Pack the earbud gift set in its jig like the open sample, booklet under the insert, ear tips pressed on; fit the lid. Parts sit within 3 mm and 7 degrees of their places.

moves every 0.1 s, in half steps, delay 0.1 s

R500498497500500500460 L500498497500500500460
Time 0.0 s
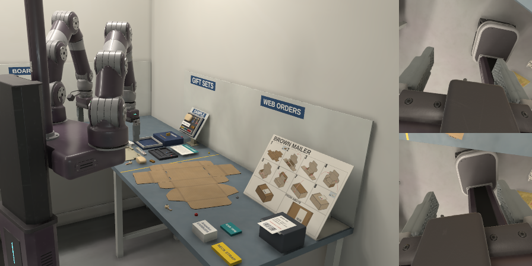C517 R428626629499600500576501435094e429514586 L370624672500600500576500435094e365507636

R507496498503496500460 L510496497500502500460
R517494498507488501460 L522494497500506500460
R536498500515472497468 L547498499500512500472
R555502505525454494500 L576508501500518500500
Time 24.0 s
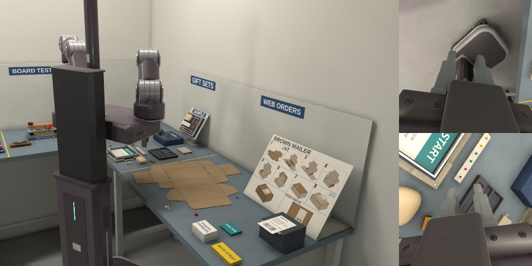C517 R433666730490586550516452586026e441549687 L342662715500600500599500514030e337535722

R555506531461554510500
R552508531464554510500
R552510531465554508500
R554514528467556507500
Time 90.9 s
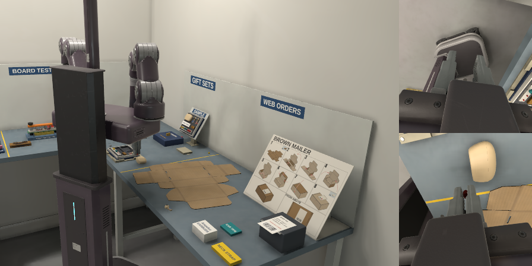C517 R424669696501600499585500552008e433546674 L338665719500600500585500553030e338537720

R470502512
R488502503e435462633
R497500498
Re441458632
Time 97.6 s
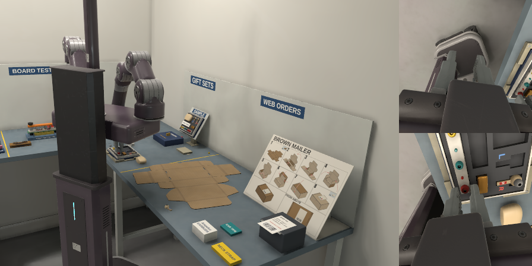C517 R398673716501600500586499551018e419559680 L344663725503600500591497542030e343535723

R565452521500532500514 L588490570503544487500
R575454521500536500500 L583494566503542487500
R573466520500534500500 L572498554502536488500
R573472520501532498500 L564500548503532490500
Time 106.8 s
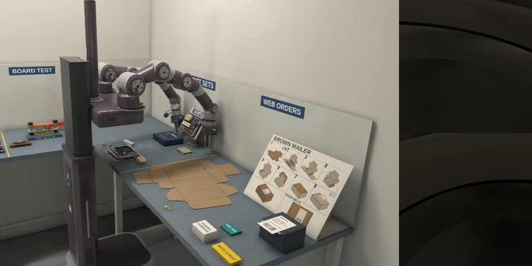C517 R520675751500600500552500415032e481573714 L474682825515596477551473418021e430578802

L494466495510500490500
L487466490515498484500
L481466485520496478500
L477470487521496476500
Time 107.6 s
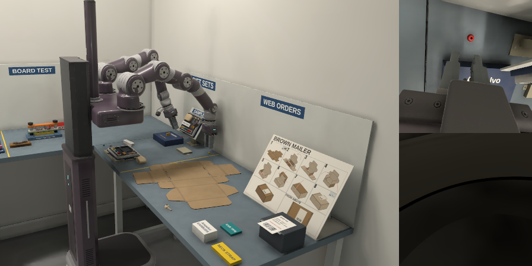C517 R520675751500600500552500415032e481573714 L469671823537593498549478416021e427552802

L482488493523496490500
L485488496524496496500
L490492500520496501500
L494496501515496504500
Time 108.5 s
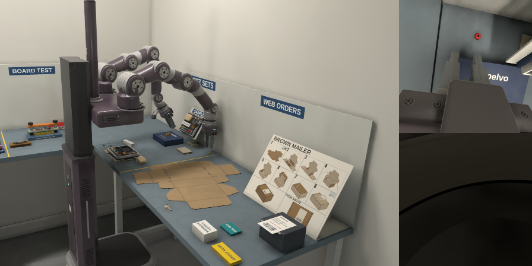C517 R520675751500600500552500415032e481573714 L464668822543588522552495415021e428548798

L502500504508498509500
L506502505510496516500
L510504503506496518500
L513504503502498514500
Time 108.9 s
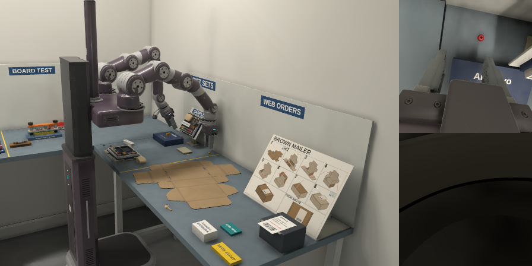C517 R520675751500600500552500415032e481573714 L465668823537589527554503416057e431548796

L515506504494498513500
L515508504488500516500
L515512504482500519500
L518514504480500522500
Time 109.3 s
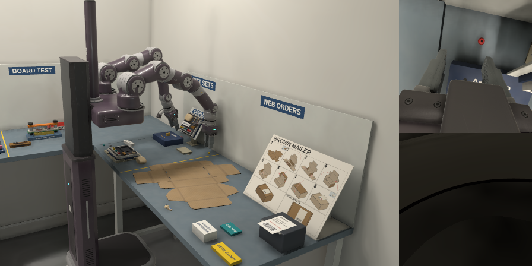C517 R520675751500600500552500415032e481573714 L468670824526594524554506416057e434550794

L520516503479500527500
L522516505476500530500
L517514501479500524500
L510508500485500516500
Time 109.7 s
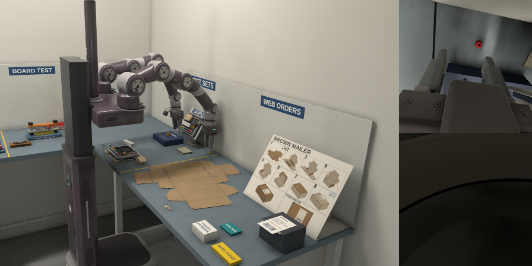C517 R521675751500600500552500415032e481573714 L473674825508599507553502415057e436560794

L504502501493500509500e502536501
Le489534491
Le489522491
Le487520490
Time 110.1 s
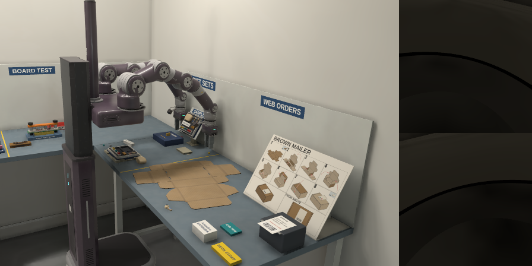C517 R520675751500600500552500415032e481573714 L475675826499600500553501415057e437568794

Le487520490
Le487520490
Le487520490
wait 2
R502524504502500501485 L506522499498500499500
R505546509 L512542502
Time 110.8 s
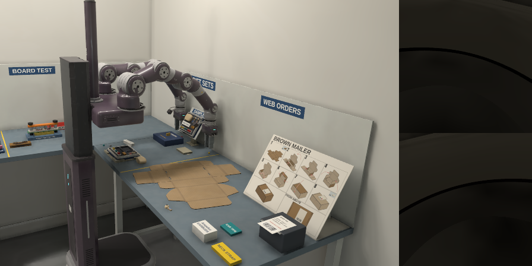C517 R521675751500600500552500415032e481573714 L475676826499600500553501415057e437567794

R504544508500500500500 L509542502
R500526503 L503526500
R497514498 L498514496
R497506498 L497506498
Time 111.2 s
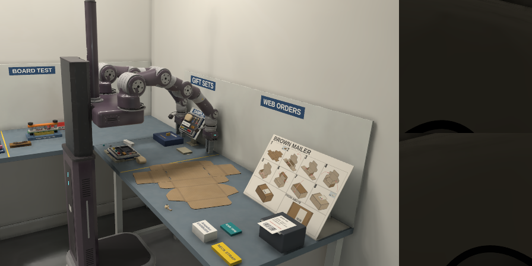C517 R522684752499600500552500415017e481584715 L476684826499600499553500415057e437578794

L497502498
R500500497
hold
L500498497501500498477
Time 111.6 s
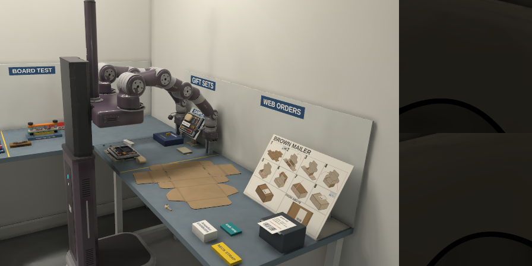C517 R522685752500600500552500415017e481585715 L476685826500600500553500415057e437579794

hold
R497498498
hold
L498498499500500500481
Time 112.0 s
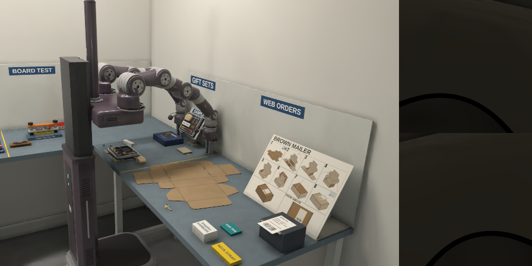C517 R521685752500600500552500415017e481585715 L476685826500600500553500415034e437578794

hold
hold
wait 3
L500496497500500500506
hold
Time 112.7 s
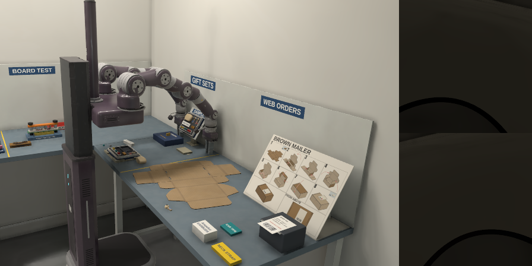C517 R521685752500600500552500415017e481585715 L476685826500600500553500415015e437579794

L499496494
L498496496
hold
hold
hold
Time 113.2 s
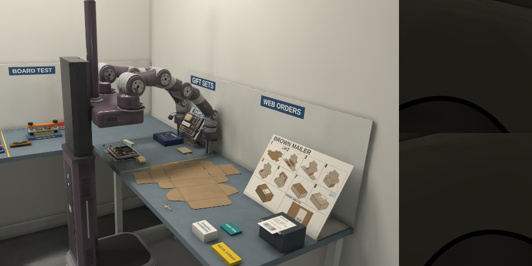C517 R521685752500600500552500415017e481585715 L477685826500600500553500415021e437578794

hold
R498498499500500500490 L500498500
L502498501
hold
R500494497
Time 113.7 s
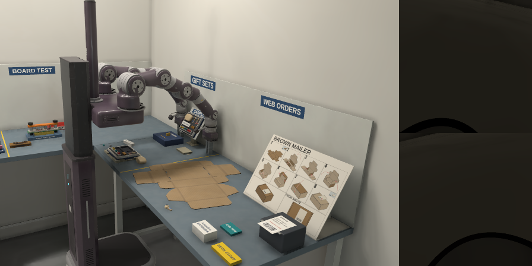C517 R521685752500600500552500415008e481585715 L477685826500600500553500415021e437579794

R498486496
R495476496500498500500 L498498499500500500486
R485474493500490500500
R469476491500478500500 L498496499
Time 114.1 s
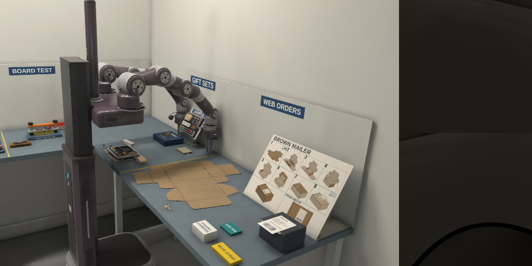C517 R521682752500600500554500416007e481582715 L477685826500600500553500415011e437579794

R442470490500460500500 L497488498
R412460489500440500500 L497476498
R390454494499428502500 L494466498500496500500
R379458501499422502500 L485460496500490500500
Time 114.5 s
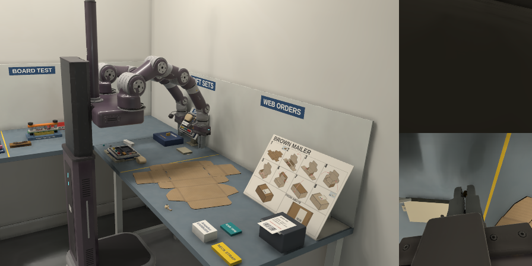C517 R507675750501600500579500439007e476568716 L477682826500600500553500415009e437577794

R376464508499420502500 L465442493500482500500
R374470514499418502500 L442424490500476500500
R373474519500420503500 L420418488500470500500
R371478520500420503500 L403424487499468502500
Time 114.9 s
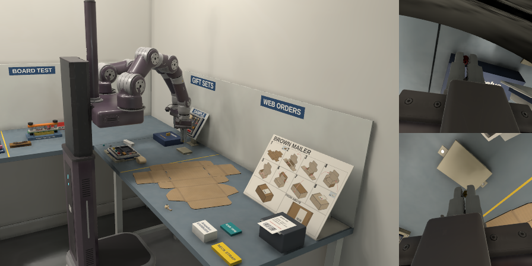C517 R480668753501600500600499494007e461553719 L468669825501600500565499424009e435560796

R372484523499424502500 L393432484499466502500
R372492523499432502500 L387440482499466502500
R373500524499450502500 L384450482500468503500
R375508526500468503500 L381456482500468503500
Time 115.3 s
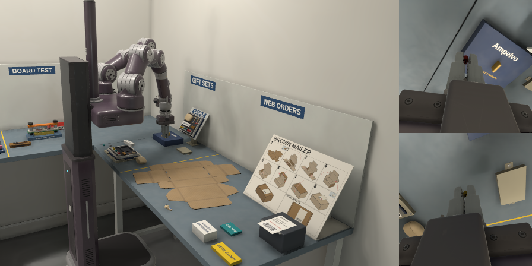C517 R453665758501600500589499545007e445547723 L445655823501600500582499443009e424537797

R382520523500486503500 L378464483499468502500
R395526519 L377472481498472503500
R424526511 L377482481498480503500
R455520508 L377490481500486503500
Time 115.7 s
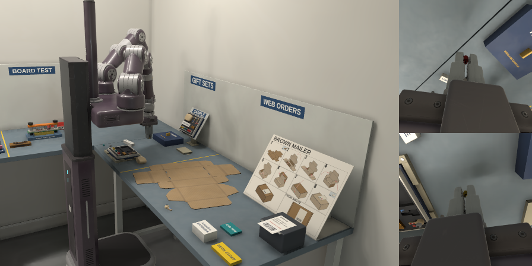C517 R430670762501600499584500553007e429551728 L419648820501600500592499461009e409525799

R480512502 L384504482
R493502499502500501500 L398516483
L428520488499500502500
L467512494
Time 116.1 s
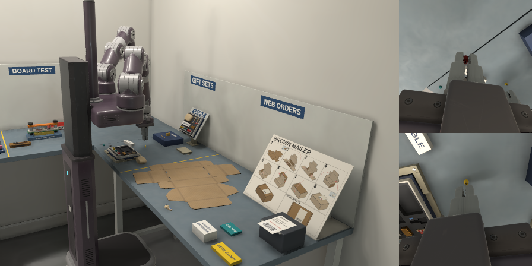C517 R426672763500600500585500553004e426554729 L396650817500600500594500466009e394523803

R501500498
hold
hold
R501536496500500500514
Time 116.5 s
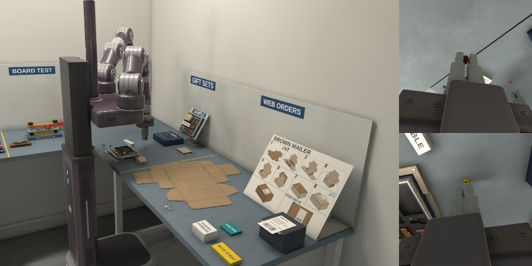C517 R426672763500600500585500553004e426554729 L394651817500600500594500466009e391524805

R502568494500502500500
R502560494
R501532498
R501514498
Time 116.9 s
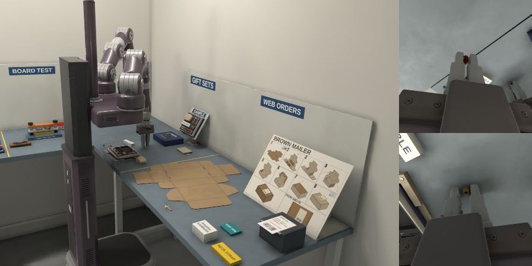C517 R427683763500600499585500553018e426563731 L394651817500600500594500466009e391524805

R500508497
hold
hold
L500498497
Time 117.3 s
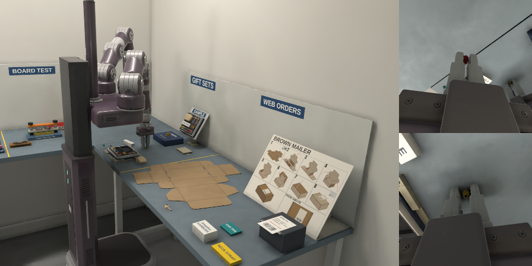C517 R427685763500600500585500553018e426565732 L394651817500600500594500466009e391524805

hold
R500498497500500500489
hold
hold
hold
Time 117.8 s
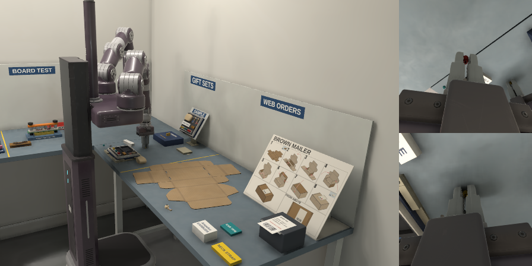C517 R427685763500600500585500553008e426565732 L394651817500600500594500466009e391524805

R498496499
R498488499
R500472497
R498446499500498500500
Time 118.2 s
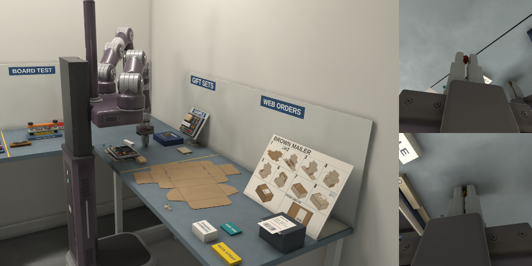C517 R426683763500600500585500553007e426564732 L394651817500600500594500466009e391524805

R499426502
R498448499
R498480499500500500500
hold
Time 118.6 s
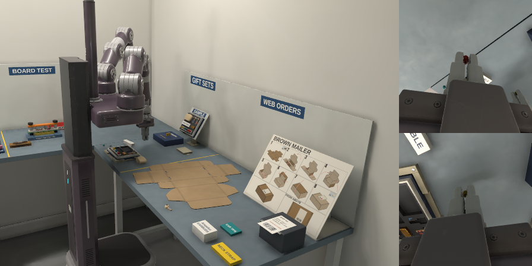C517 R426672763500600500585500553007e426554729 L394651816500600500594500466009e391524805

hold
B499500500
B492500500
B480500500
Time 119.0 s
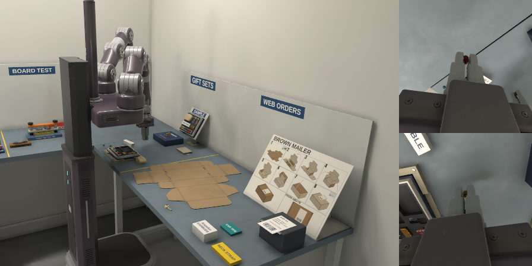C517 R426672763500600500585500553007e426554729 L394651817500600500594500466009e391524805

B466500499
B453500499
B444500499
B440500499
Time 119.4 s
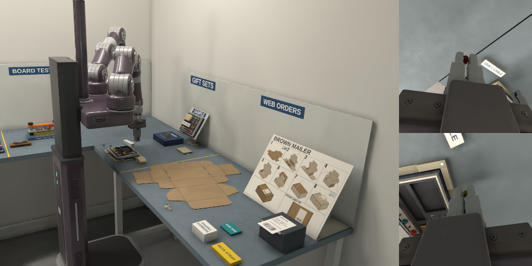C517 R412672755500600500585500553007e414553722 L380651808500600500594500466009e379524798

B440500499
B444500499
B452500499
B462500500
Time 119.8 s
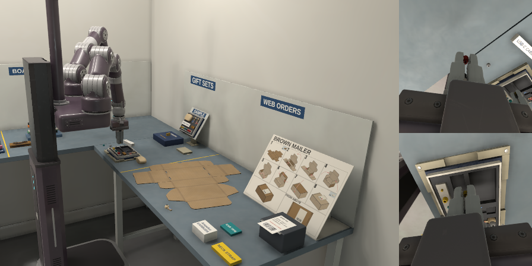C517 R391672741500600500585500553007e393554709 L359651794500600500594500465009e358524784

B476500500
B490500500
hold
hold
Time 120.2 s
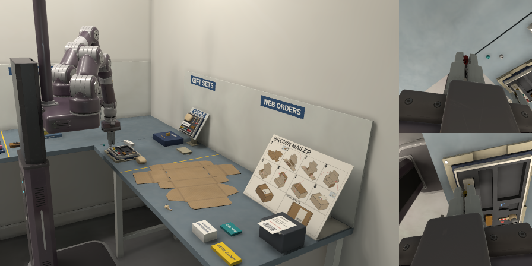C517 R383672736500600500585500553007e383554703 L351650789500600500594500465009e349524778

hold
hold
hold
hold
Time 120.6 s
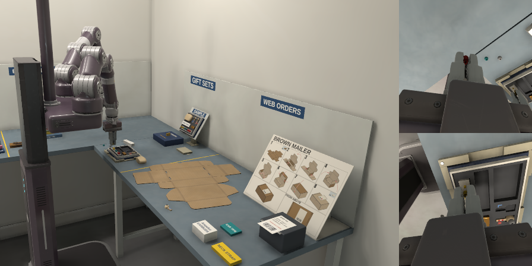C517 R384672737500600500585500553007e384554703 L352651790500600500594500465009e349524779

hold
hold
R501510498
R501522498
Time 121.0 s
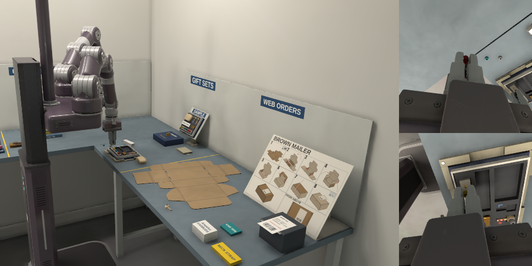C517 R384672737500600500585500553007e384554703 L352651790500600500594500465009e349524778

R501520498
R500514497
R500516497
R501524496
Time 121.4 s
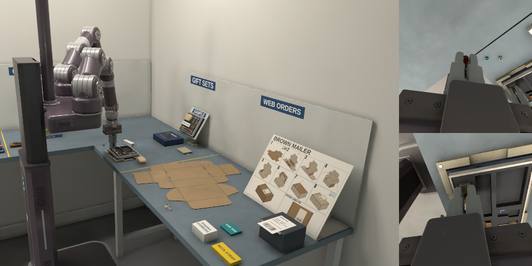C517 R384676737500600500585500553008e384557704 L352651790500600500594500465009e349524778

R501518493
R501510493500500500495
R501502496500500500495
R501494496
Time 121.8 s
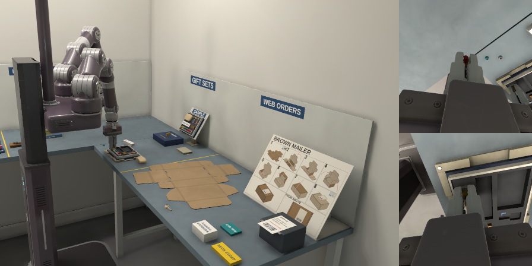C517 R384678737500600500585500553009e384559704 L352651790500600500594500465009e349524779

R500492497
R500494500500500500510
R500496497500500500505
hold
